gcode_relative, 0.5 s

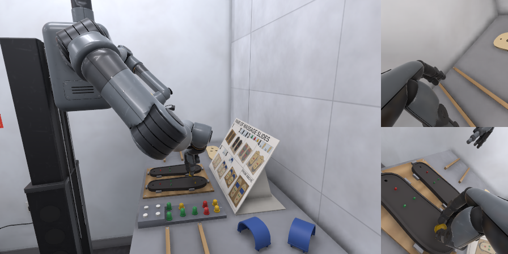R 395 1 84, 0 1 -100, 0 100 1, 7, tips 17 35 123, 25 59 125, 6 57 124, -14 42 57. L 360 404 173, 0 1 -100, -40 -92 -1, 96, tips 17 12 122, 29 -106 124, 6 -107 125, -13 -40 67. Base. Camera 174 -812 479, 26 94 -23, 96 -27 -3

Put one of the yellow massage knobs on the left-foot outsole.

T1 G91 G1 X28.4 Y107.7 Z-1.2 A0.4 B0.1 C-16.4 S0.0
